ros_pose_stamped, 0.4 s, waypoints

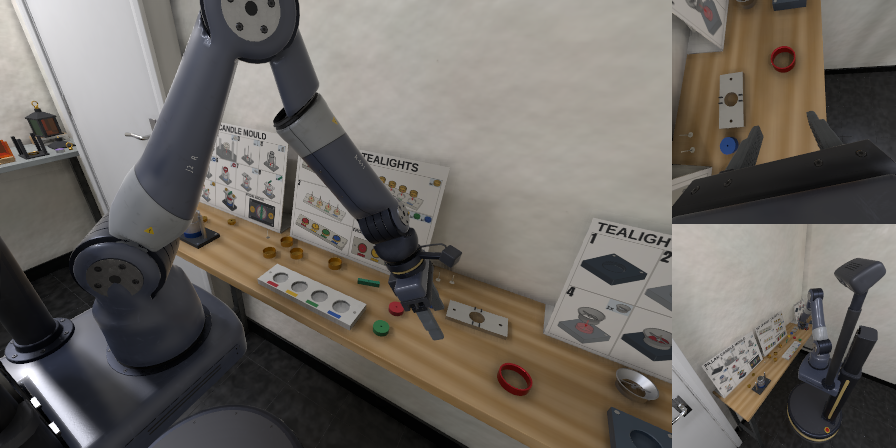R 363 -393 87, 12 -52 -85, -96 -26 2, 65. Base. Camera -91 -452 535, 73 46 -51, 54 -84 1
pose: {position: {x: 0.3632, y: -0.3927, z: 0.0866}, orientation: {x: 0.765, y: -0.582, z: 0.215, w: 0.175}}
gripper: {position: 0.0653}
base: {forward: 0.0000, left: 0.0000, turn_left: 0.000}

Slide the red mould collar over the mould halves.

pose: {position: {x: 0.3734, y: -0.5356, z: 0.0484}, orientation: {x: 0.689, y: -0.675, z: 0.180, w: 0.194}}
